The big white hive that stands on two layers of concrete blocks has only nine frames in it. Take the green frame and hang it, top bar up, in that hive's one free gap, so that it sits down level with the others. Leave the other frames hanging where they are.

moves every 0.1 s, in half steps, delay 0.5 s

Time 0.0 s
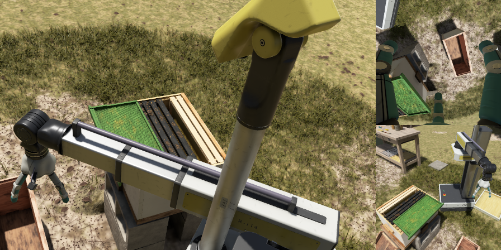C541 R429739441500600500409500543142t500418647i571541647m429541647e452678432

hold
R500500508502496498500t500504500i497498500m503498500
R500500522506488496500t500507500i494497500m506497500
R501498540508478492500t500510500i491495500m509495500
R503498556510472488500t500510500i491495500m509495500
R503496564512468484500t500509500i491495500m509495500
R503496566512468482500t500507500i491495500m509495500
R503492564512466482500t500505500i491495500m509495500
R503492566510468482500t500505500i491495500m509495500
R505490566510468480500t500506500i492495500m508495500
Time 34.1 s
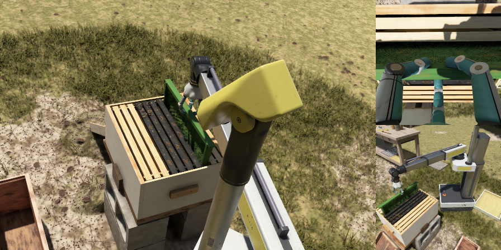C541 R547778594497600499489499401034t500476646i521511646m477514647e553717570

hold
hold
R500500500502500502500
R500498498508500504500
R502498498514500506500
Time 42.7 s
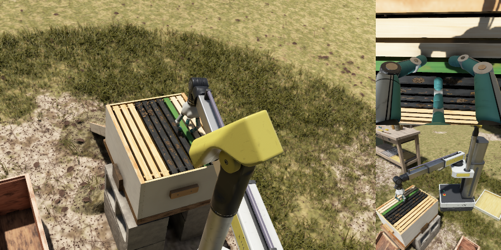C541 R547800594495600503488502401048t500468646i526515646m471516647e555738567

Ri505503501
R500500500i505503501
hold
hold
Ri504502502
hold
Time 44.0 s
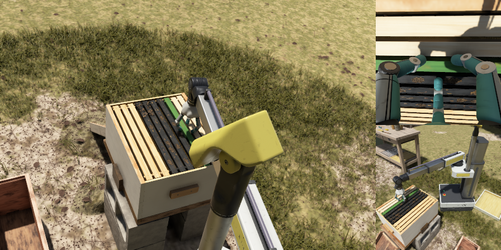C541 R547800594495600503488502401051t500467646i529517647m471517647e555738567

R500440500i498499499e500454498
R502442500e500454498
R502446500500500498500e498454500
R500458500i499500500e498460500
hold
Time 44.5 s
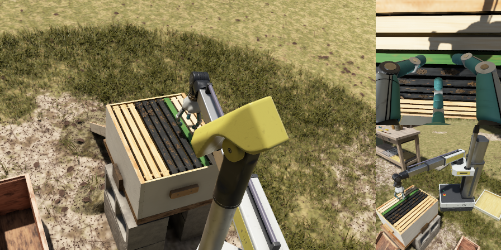C541 R547790594495600503488502401051t500467646i530517647m471517647e555729567

R500496500
hold
hold
hold
hold
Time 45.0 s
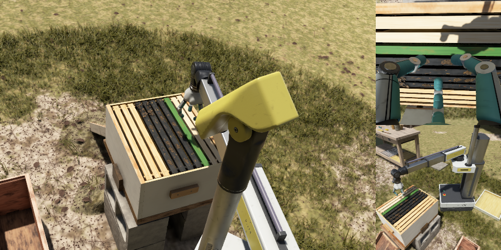C541 R547779594495600503488503401050t500467646i529517647m471517647e555718567

hold
hold
hold
hold
hold
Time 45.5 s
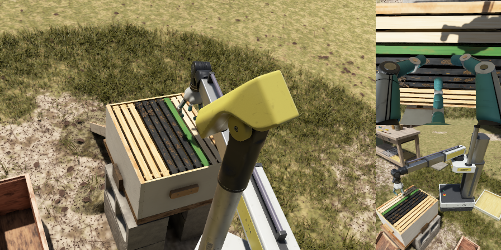C541 R547780594496600503488503401050t500467646i529517647m471517647e555718567

hold
hold
hold
hold
hold
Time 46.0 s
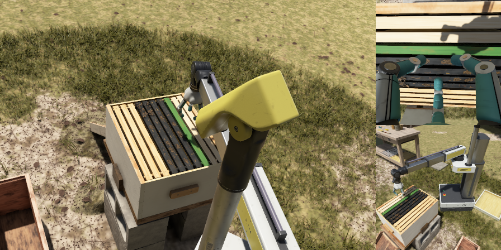C541 R547780594496600503488503401050t500467646i529517647m471517647e555718567

done
